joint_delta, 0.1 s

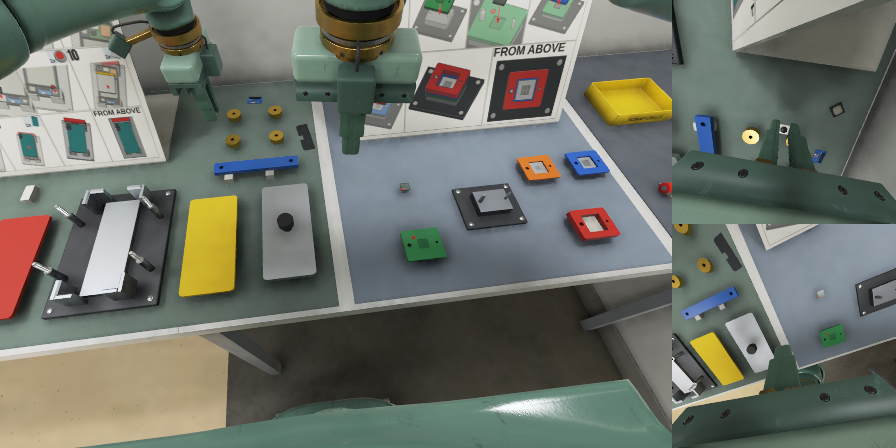R joints 110 23 -85 107 -120 117 -127, 449 -54 984, 0 1 -100, -13 -99 0, 0. L joints 106 12 -113 43 136 -93 142, 671 171 867, 0 0 -100, 100 -8 0, 13. Torso joints 241. Base. Camera 176 -7 1258, 51 -5 -86, -11 -99 0

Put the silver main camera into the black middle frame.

R500500500499500500500500 L545502504503543443522496 B500500500
